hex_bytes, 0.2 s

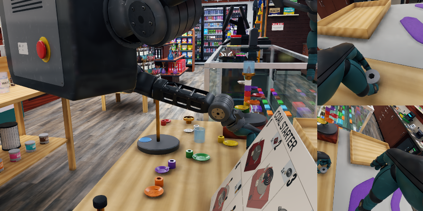R 371 98 658, 0 100 0, 70 0 71, 96, tips 15 -12 123, 21 106 124, 4 106 125, -13 107 122. L 330 415 854, 15 92 -37, -92 -1 -40, 18, tips 15 -24 124, 15 -69 125, 6 -44 71, -10 -40 63. Base. Camera 437, -1 25 97, 100 2 0

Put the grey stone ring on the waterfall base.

80080080080080080000080080080080080080080080080080080080084284667B800800800F868037D47FC80C81D7FD8008007F48008007F4800800800
